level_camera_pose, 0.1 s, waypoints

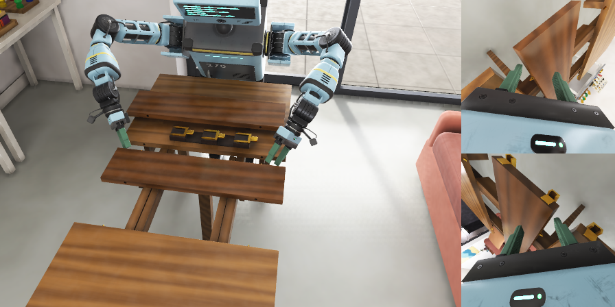R -395 931 1042, 34 75 -57, -38 66 64, 62. L 152 925 950, -51 73 -45, -54 -69 -49, 62. Base. Camera 1691, 0 68 73, 100 0 0
R401733511534575443462566564062 L538731487449573455446431451062 B500500500

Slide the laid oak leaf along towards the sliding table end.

R400733506536567435468575558062 L538731482445564447454424455062
